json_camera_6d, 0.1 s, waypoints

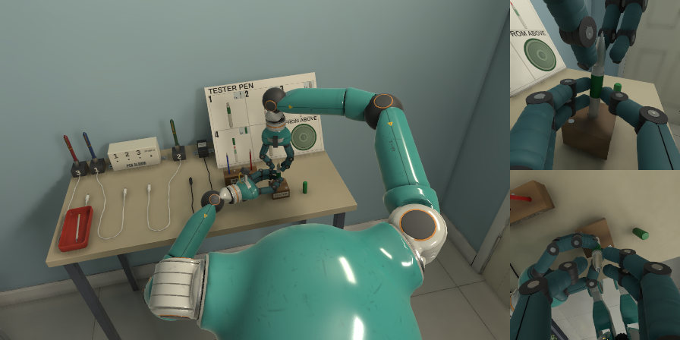R 73 -16 1198, 7 78 63, 99 1 -12, 17, tips 0 -17 146, 12 17 147, -12 17 146. L 73 26 1231, 87 -31 39, 50 52 -70, 8, tips 0 14 145, 12 -11 147, -12 -12 146. Base. Camera 863, -6 -78 -62
{"right": {"position": [0.073, -0.016, 1.198], "rotation": [0.102, -0.631, 0.769, 0.992, 0.010, -0.124], "gripper": 0.017, "thumb": [0.000, -0.017, 0.146], "index": [0.012, 0.017, 0.147], "middle": [-0.012, 0.017, 0.146]}, "left": {"position": [0.073, 0.026, 1.231], "rotation": [-0.013, -0.799, -0.601, 0.496, 0.516, -0.698], "gripper": 0.008, "thumb": [0.000, 0.014, 0.145], "index": [0.012, -0.011, 0.147], "middle": [-0.012, -0.012, 0.146]}, "base": [0.000, 0.000, 0.000]}

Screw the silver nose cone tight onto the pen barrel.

{"right": {"position": [0.073, -0.015, 1.197], "rotation": [-0.351, -0.567, 0.745, 0.934, -0.274, 0.232], "gripper": 0.018, "thumb": [0.000, -0.017, 0.146], "index": [0.012, 0.017, 0.146], "middle": [-0.012, 0.017, 0.146]}, "left": {"position": [0.073, 0.026, 1.230], "rotation": [-0.013, -0.799, -0.601, 0.503, 0.514, -0.695], "gripper": 0.000, "thumb": [0.000, -0.001, 0.139], "index": [0.012, 0.002, 0.141], "middle": [-0.012, 0.000, 0.141]}, "base": [0.000, 0.001, 0.000]}
